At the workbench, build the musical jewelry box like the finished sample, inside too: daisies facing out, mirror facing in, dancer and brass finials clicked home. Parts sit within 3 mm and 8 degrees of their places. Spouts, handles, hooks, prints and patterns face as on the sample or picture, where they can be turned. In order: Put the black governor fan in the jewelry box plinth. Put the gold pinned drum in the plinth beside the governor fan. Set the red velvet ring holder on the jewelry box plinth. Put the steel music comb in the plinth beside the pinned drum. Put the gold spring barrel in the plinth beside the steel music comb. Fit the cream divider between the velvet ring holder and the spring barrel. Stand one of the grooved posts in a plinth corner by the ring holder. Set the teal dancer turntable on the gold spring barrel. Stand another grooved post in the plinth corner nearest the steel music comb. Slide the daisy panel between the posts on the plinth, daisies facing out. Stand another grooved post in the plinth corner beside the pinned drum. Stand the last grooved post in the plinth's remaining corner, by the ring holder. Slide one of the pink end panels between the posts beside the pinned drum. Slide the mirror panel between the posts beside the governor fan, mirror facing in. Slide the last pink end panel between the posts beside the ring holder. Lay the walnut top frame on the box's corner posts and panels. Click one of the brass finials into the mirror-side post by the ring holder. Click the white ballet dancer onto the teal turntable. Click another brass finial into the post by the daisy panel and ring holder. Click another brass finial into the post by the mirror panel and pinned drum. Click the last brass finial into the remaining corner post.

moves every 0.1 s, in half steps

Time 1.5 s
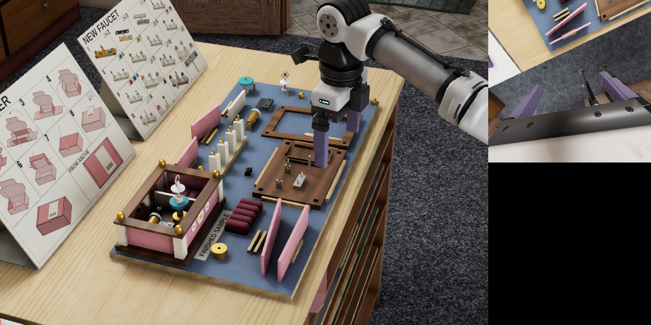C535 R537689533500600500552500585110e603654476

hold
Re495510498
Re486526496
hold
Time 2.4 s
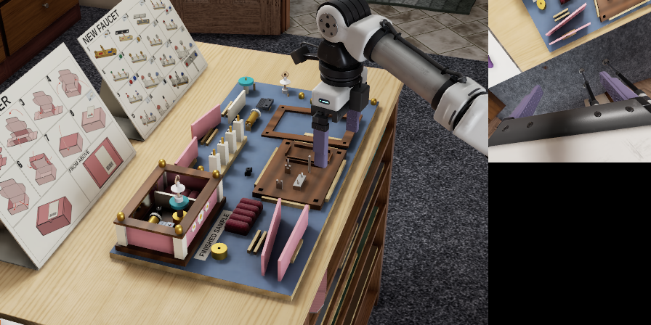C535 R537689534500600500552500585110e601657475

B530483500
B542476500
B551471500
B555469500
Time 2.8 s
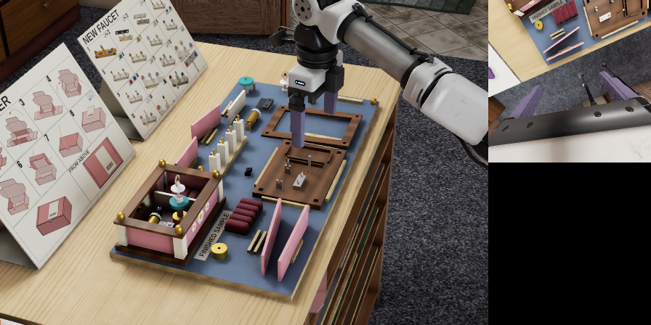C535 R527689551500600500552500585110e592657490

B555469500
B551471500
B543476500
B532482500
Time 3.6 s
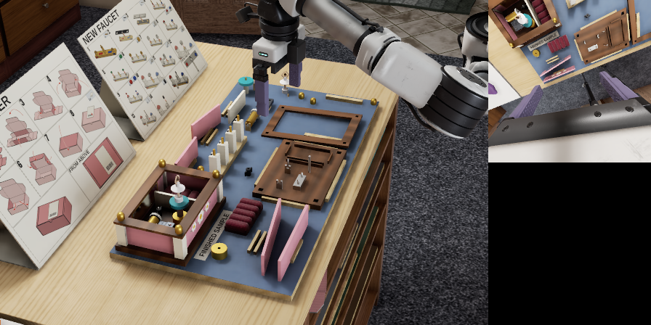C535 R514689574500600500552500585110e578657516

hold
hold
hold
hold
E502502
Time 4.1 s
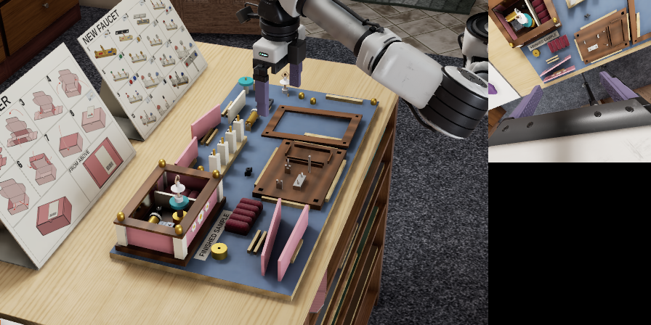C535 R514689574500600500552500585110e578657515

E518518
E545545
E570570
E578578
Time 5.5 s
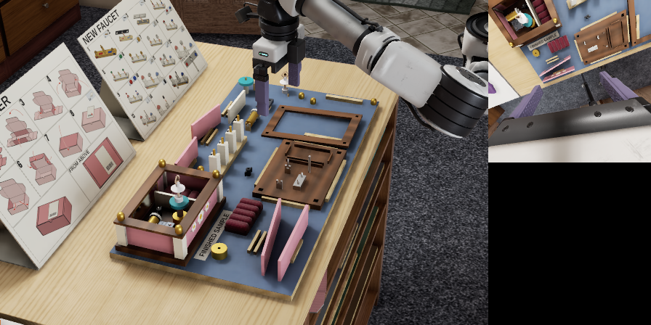C535 R514689574500600500551500586110e578657516

R487532532500466500500
R481554548500450500500e475492518
R475566561500438500500e466488526
R473574569500428500500e454494532
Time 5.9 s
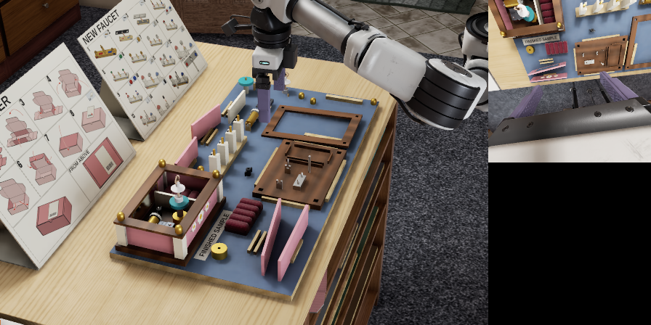C535 R511697581500600500526500597110e573655519

R471578572500424500460e440524530
R471580573500422500460e436532532
R471580573500424500460e439524538
R471580573500424502500e443512546
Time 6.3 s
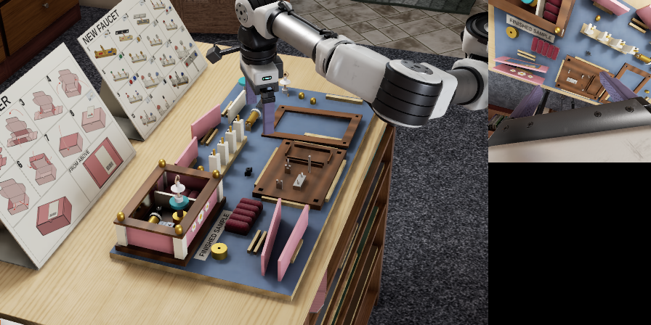C535 R505714598501600499468501595104e560659527

R471582571500424502460e445512547
R474592563500432502460e448522545
R478602552500444500460e452534540
R486608537502462500460e463546524
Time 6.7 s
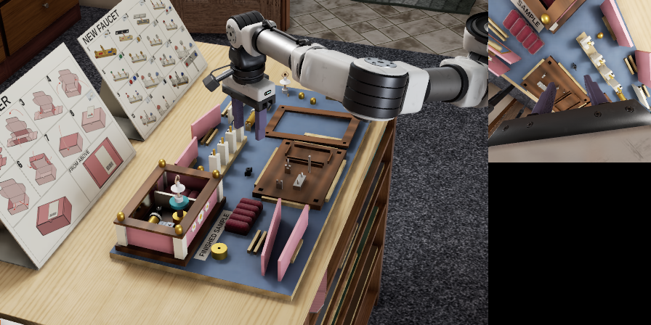C535 R500732610501600499429501571047e550664536

R491602522502478502500e474544514
R497586507
R500564502500498502500
R500540500
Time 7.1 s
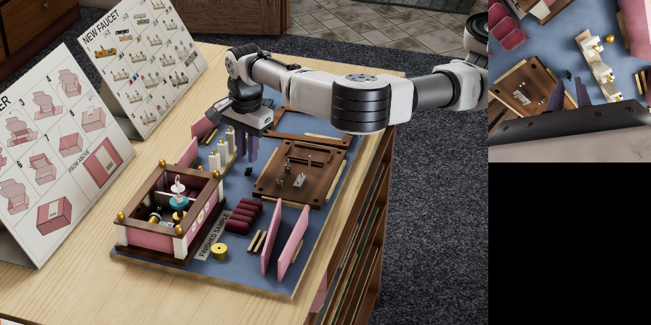C535 R499750613500600500423500563021e545672538

R500524500500500500500
hold
hold
R500500500
hold
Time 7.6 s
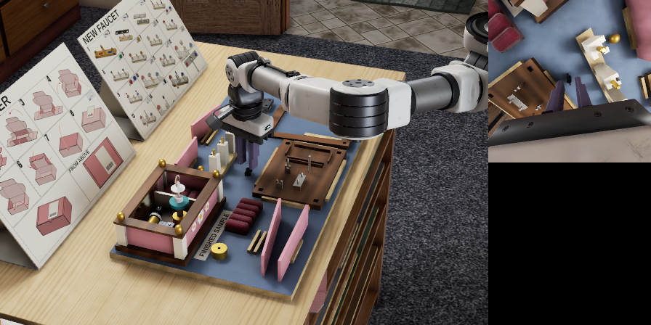C535 R499753613500600500423500563021e545674538

hold
R500506500
R502514498
R502522498
R502526500
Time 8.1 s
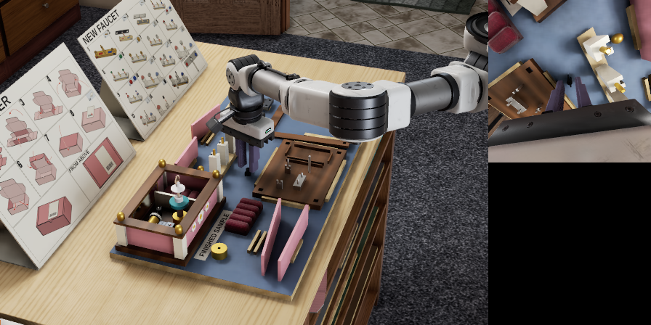C535 R499756613500600500423500563021e545675538

R500522500
R500514500e497502505
hold
R500502500
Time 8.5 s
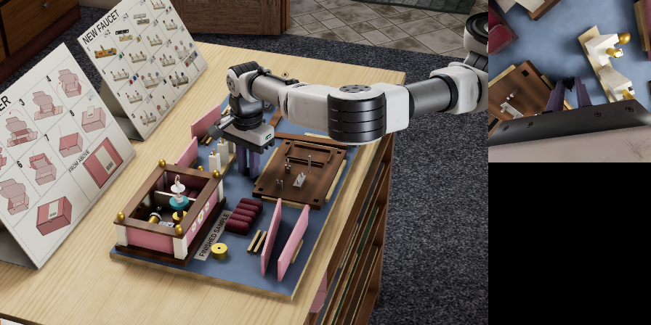C535 R499759613501600500423501563021e544676538

hold
R500500500500500500488
hold
hold
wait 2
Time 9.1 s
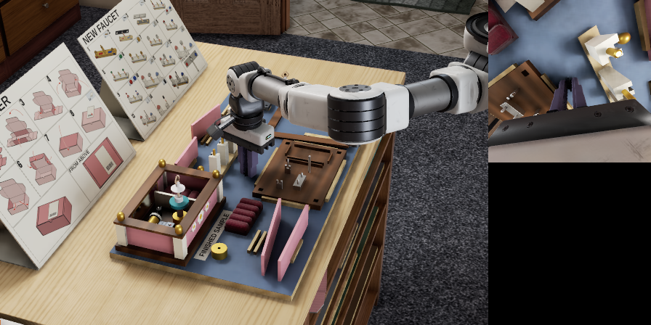C535 R499759613501600500423501563010e544676538

hold
hold
R500500500500500500497
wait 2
R500490500
R500476500
R504454499500498500500
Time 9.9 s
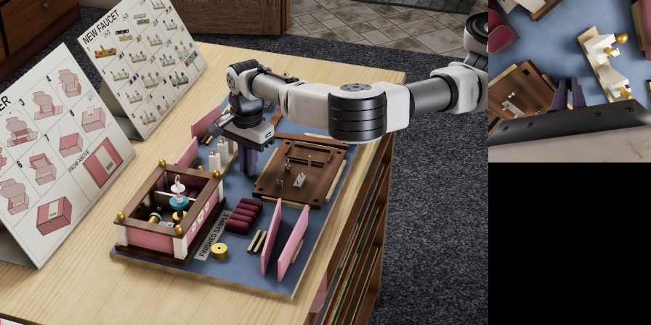C535 R499758613500600500423500563010e545675538

R512438500500494498500
R535436504500484500500e519454491
R560448507500474500500
R579472510500468500500
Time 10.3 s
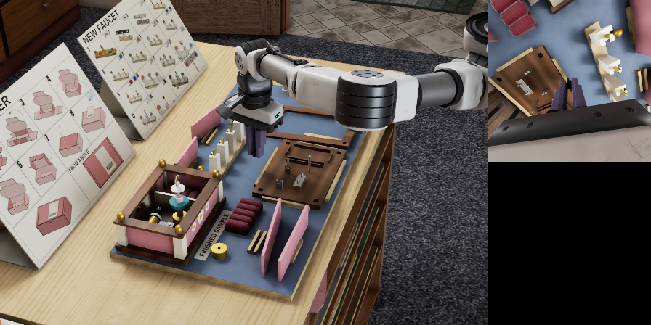C535 R504746613500600500418500558010e548667536

R582494509500466498500
R572512509500470498500
R552520506500478498500e507492495
R529520503500488500500
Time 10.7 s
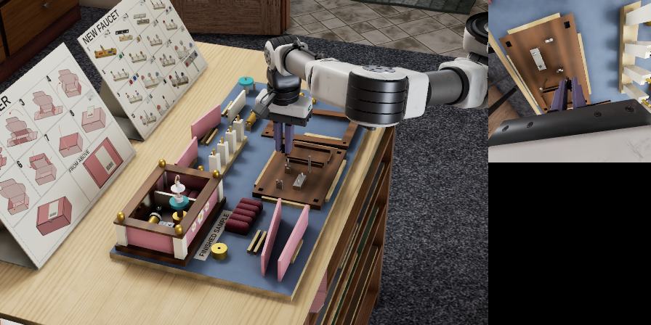C535 R519746615501600500407501537010e551664534

R512516502
R502510502
hold
hold
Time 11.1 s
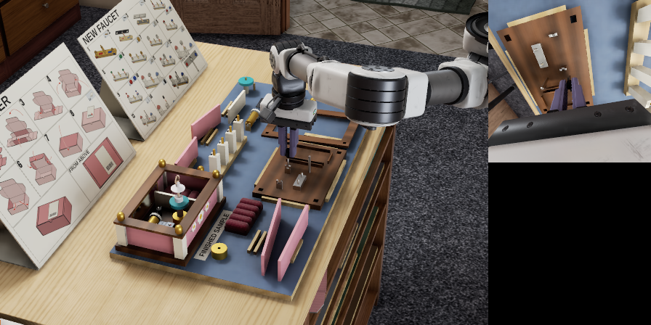C535 R521748615501600500407501536010e551665534

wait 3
R498504500
R498506500
R498508500
R500510500
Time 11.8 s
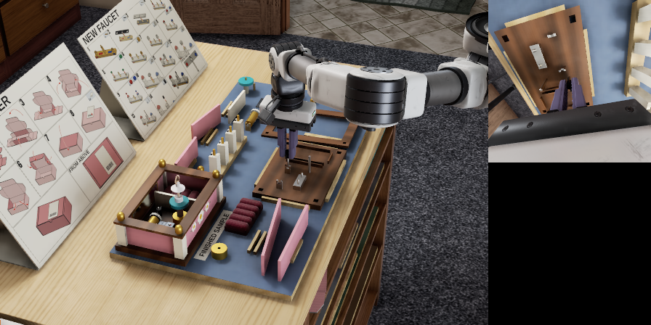C535 R521749615501600500407501536010e551665534

R500510500
R500510500502500500500
R500510500
R500512500
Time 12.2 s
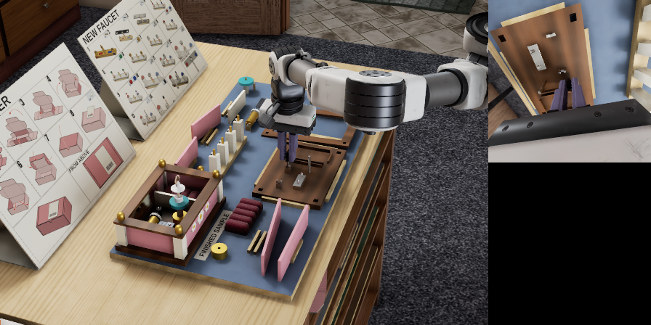C535 R521752615501600500407501536010e550667534

R500510500
R500510500
R500510500
R500512500
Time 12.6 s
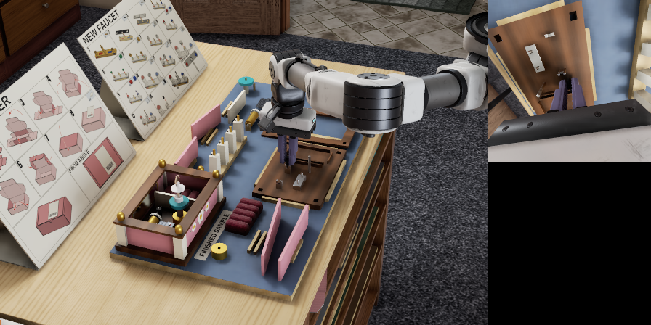C535 R521753615501600500407501536010e550668534

R500510500
R500510500
R500508500
R500506500
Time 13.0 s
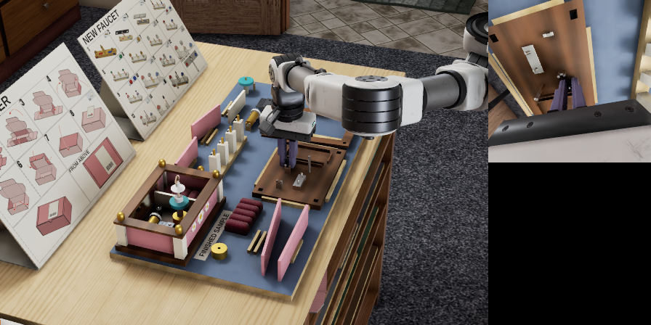C535 R521756615501600500407501536010e549669534

hold
R500502500
hold
hold
R500502500500500500508
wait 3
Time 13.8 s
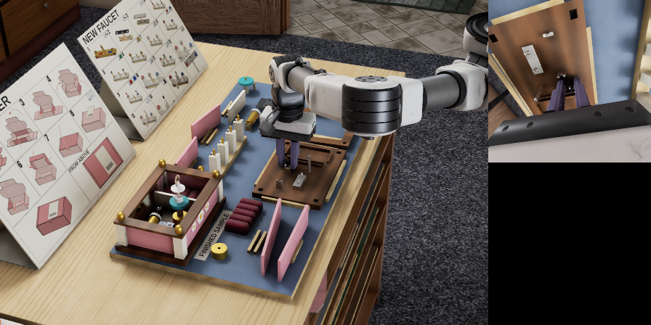C535 R521756615501600500407501536018e549670534

R500494500
R500484500
R497470507500500500515
R493460517e495476517
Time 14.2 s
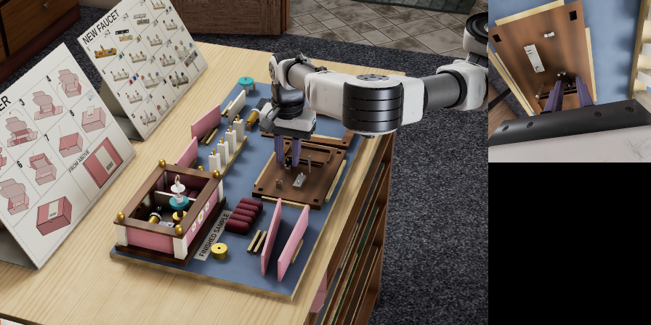C535 R521753616501600500407501536032e550668534

R484462541
R470474568
R462486593
R457492608e439508597
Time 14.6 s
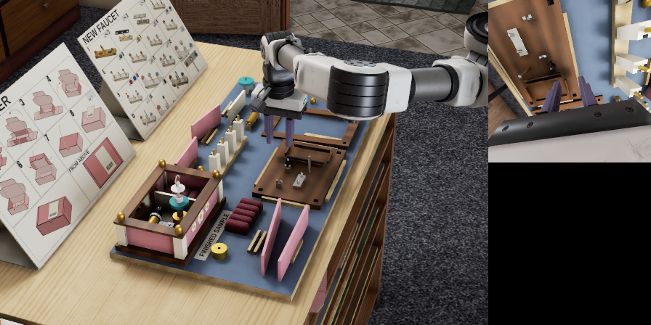C535 R517747625501600500407501536033e543667544

R455490613e442510607
R454490615e450510607
R455490611e458514606
R458494604e466514605
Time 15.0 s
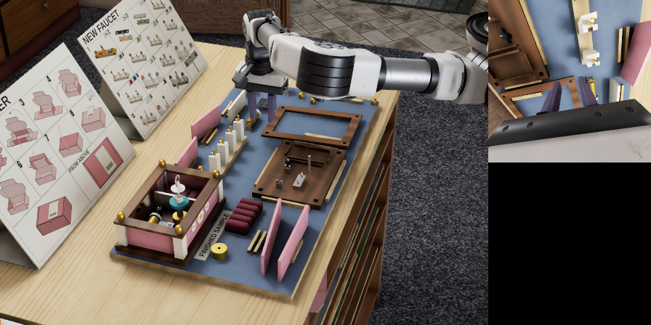C535 R508745648501600500407501536033e532669565

R465504585e477516583
R475522559
R485530531
R494526511
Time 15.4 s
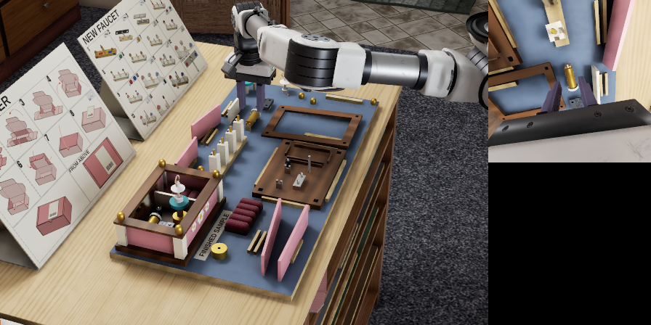C535 R501748663501600500407501536033e529673579

R498514502
hold
R500502500
hold
hold
